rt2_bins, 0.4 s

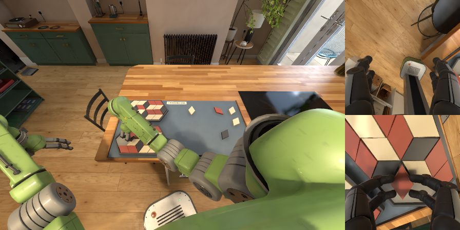R 529 27 47, 0 0 -100, -58 82 0, 28, tips 18 -22 130, 18 21 130, -18 20 131, -18 -21 131. L 508 382 153, 0 0 -100, 29 -96 0, 126, tips 18 74 147, 18 -74 147, -18 -74 147, -18 74 147. Base. Head -25 53. Camera 102 -29 714, 55 -25 -80, -42 -91 0

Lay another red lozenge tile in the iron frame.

0 128 126 128 128 128 128 230 128 128 128 128 128 128 128 128 128 128 128 128 128 128 128 128 128 128 0 128 128 128 128 128 128 128 128 128 128 128 128 128 128 128 128 128
